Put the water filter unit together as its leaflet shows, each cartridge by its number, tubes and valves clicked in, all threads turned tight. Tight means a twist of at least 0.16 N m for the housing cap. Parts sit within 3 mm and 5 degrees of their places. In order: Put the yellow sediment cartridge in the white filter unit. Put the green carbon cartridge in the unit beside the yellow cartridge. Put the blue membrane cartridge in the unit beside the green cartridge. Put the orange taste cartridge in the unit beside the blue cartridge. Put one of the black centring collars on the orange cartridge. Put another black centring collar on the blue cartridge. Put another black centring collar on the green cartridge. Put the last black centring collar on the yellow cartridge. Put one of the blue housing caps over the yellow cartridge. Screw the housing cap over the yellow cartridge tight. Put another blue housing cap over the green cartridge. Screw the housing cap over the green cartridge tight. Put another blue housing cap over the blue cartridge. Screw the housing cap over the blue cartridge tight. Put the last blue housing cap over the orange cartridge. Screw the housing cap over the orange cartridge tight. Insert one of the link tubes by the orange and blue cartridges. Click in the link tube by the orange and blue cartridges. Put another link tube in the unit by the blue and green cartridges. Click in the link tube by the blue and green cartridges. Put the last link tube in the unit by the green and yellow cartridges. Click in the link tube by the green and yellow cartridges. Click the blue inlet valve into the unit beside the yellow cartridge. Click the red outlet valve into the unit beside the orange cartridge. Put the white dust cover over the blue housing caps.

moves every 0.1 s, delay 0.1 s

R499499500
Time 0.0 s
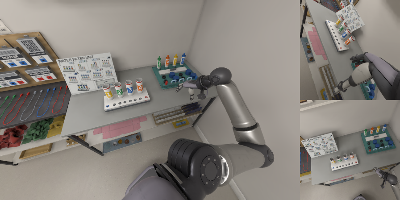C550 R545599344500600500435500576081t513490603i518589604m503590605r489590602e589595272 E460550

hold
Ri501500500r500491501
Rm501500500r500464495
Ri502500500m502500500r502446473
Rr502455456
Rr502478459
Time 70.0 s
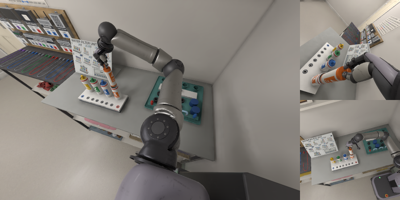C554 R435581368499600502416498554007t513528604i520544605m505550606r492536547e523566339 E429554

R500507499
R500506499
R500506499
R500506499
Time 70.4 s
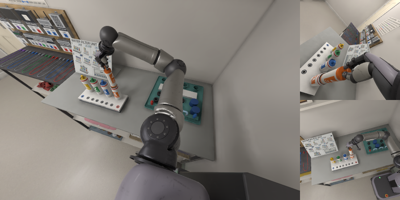C554 R435584368498600503416497554007t513528604i520544605m505550606r492536547e524565339 E429554

R500506499t499510497m500491495
R500505499
hold
hold
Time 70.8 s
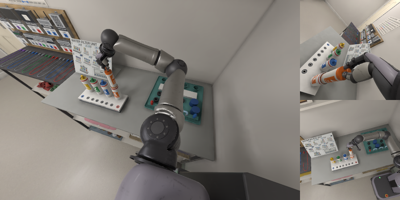C554 R435586368498600503416497554007t513528604i520544605m506550605r492536547e525565338 E429554

hold
R499513498
R499527498
R500541498
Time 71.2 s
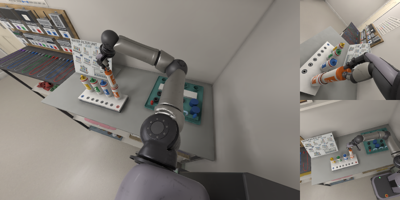C554 R435587368498600503416496554007t512528604i520544605m506550605r492536547e526565338 E429554

R500548499500499501500
R500550498
R500548498
R500540499500500500500
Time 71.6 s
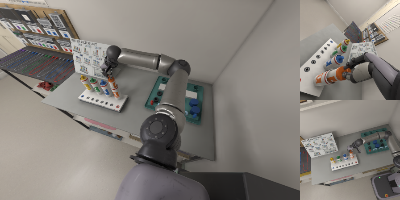C554 R435603368497600503415496553007t512528604i520544605m506550605r492536547e529565337 E429554

R500531499
R500522499
R500514499
R500507499
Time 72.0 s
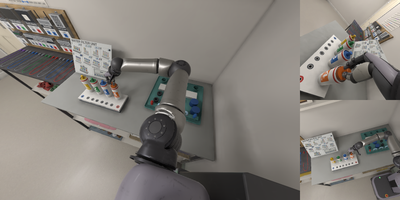C554 R435615368498600503415496553007t512528604i520544605m506550605r492536547e529566337 E429554

R499502499
hold
hold
hold
